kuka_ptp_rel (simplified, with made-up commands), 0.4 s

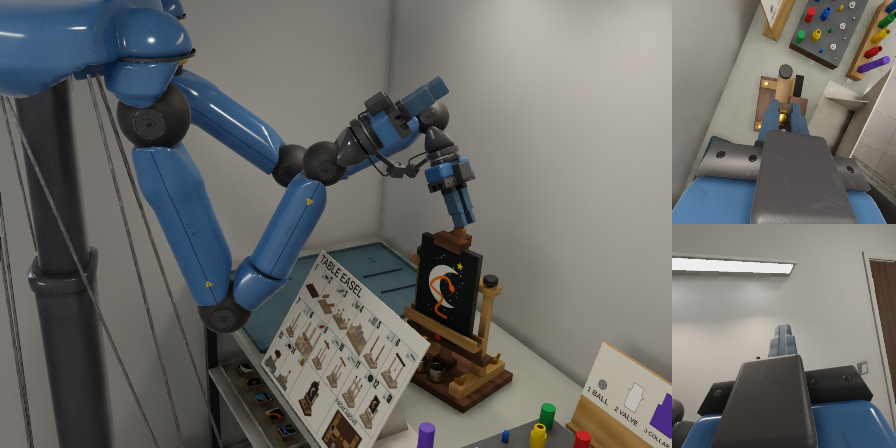R joints 8 10 144 -1 -28 1, 530 -278 700, 80 -12 58, -14 -99 0, 0. L joints -22 50 71 18 -97 -33, 685 -99 383, 24 -43 -87, -87 -49 0, 17. Torso joints 767. Base. Camera 107 -1341 943, 22 89 -40, 97 -22 3

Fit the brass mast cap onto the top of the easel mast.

R: PTP_REL {A1 0.04, A2 -0.08, A3 0.06, A4 0.09, A5 0.00, A6 -0.05}
R: GRIP(40.0)
L: PTP_REL {A1 -0.03, A2 -0.12, A3 0.13, A4 -0.15, A5 0.14, A6 0.43}
L: GRIP(49.5)
